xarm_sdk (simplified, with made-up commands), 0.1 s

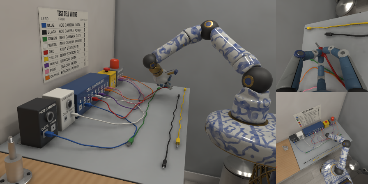R 447 -277 67, -35 -67 -66, 30 58 -75, 6, tips 0 -8 141, 12 3 144, -12 3 143. Base. Camera 317 974 433, 23 -92 -32, -96 -26 7
arm.set_servo_cartesian([447.4, -277.2, 67.4, -131.1, -0.2, 152.2])
arm.set_gripper_position(36)
arm.move_thumb(0.0, -8.0, 141.3)
arm.move_index(12.1, 3.0, 143.5)
arm.move_middle(-12.1, 3.0, 143.4)
base.move(0.0, 0.0, 0.0)

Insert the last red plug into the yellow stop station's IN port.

arm.set_servo_cartesian([464.4, -274.7, 78.0, -130.5, -0.3, 161.0])
arm.set_gripper_position(116)
arm.move_thumb(0.0, 7.0, 131.3)
arm.move_index(-21.8, -9.1, 116.5)
arm.move_middle(21.9, -8.0, 116.4)
